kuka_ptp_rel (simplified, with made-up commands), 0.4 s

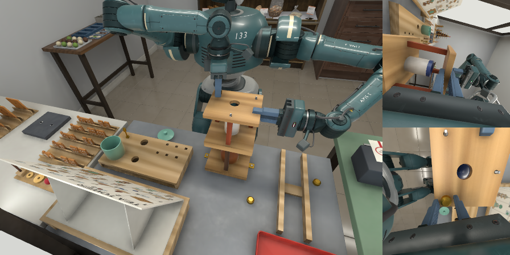R joints 120 13 -90 113 -61 84 -4, 289 21 1041, 0 0 -100, 98 22 0, 35. L joints 86 80 -104 117 3 53 -20, 357 157 1018, -1 -100 0, 0 0 100, 12. Torso joints 341. Base. Camera 851 144 1418, -66 -28 -69, -32 94 -7

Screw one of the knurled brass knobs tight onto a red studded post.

R: PTP_REL {A1 -6.97, A2 -0.51, A3 6.43, A4 0.01, A5 -4.45, A6 6.53, A7 -47.36}
L: GRIP(0.0)
